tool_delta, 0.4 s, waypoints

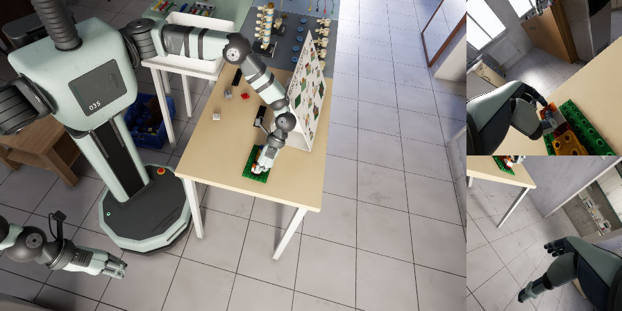R -311 756 180, 0 100 0, 99 0 -11, 81, tips 13 -10 103, 18 89 104, 3 90 105, -11 90 102. L 108 851 546, -26 96 8, 29 0 96, 5, tips 14 -25 91, 15 -49 92, 5 -38 53, -8 -36 47. Base. Camera 908, 2 82 57, 100 -3 0

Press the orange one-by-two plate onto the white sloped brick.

R500500500500500501500 L498500506500500500495t502484491i503515490m500500500r500501501 B500500500
